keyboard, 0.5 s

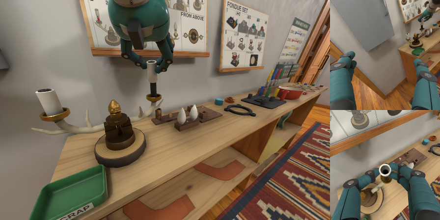R -35 12 300, 3 60 80, 100 2 -6, 19, tips 0 -19 145, 12 17 147, -12 17 146. L -416 -86 -256, -6 20 98, 91 41 -3, 126, tips 0 75 145, 12 -74 147, -12 -74 147. Base. Head -29 25. Camera 1070, 0 42 91, 100 0 0

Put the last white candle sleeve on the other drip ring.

R> f2 w7 k4 x15
